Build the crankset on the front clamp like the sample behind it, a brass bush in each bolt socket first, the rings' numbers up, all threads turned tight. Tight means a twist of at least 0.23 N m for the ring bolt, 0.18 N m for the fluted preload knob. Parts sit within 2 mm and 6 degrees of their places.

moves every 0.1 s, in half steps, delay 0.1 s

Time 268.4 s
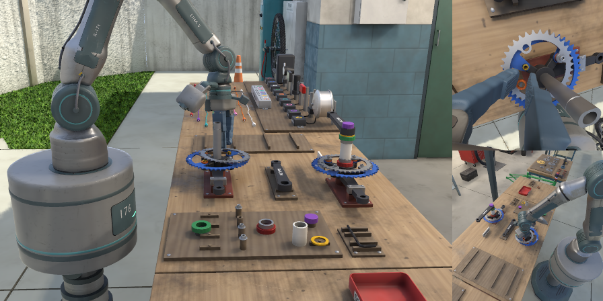C519 R495616584503598481454484412018e430482577

hold
hold
R497498499
hold
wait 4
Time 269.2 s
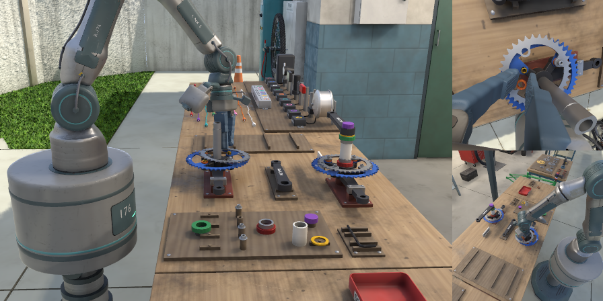C519 R496616583503598480456484412018e431482577

R507500495
R514502492
R521506489499500498500
R521506489
R516506491
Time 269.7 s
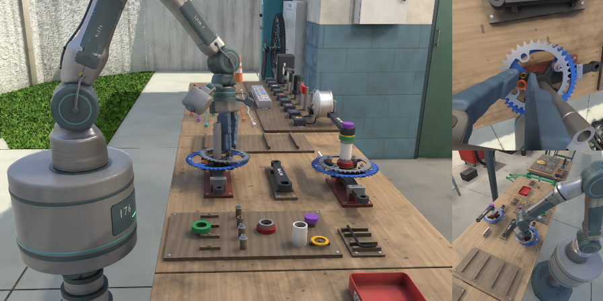C519 R498617582504598480456484412018e433483577

R507506495
R501506497
R499504498
R497502497
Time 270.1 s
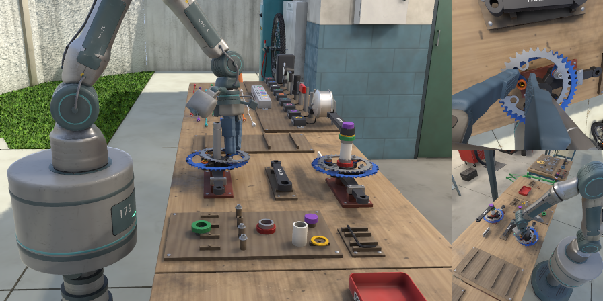C519 R501619581504598480456483412018e436485577

hold
R497500497
R497500497
R497500497
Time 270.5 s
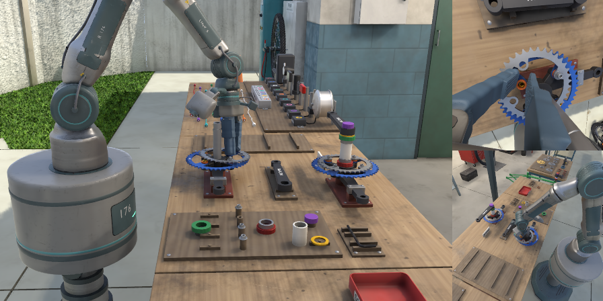C519 R501619581504598480456484412018e436485577

R497502499500500500497
hold
hold
hold
